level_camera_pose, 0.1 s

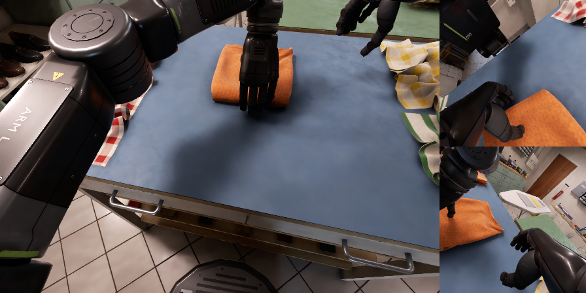R 280 250 439, -3 100 8, -36 -9 93, 59, tips 15 10 124, 21 84 125, 3 84 125, -13 85 122, -28 87 109. L 57 349 384, 3 98 20, 13 -20 97, 56, tips 15 -11 124, 21 -83 125, 4 -83 125, -12 -84 122, -28 -84 109. Base. Head 9 46. Camera 1238, -2 83 56, 100 3 0
R570563360497600508464491593059t500500500i500500500m500500500r500500500l500500500 L514587346503598520513480597056t500500500i500500500m500500500r500500500l500500500 B500500500 E500500

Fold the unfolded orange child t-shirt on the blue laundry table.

Ri500499500 L514589346503598519513481597056i500499500r500499500 E499500
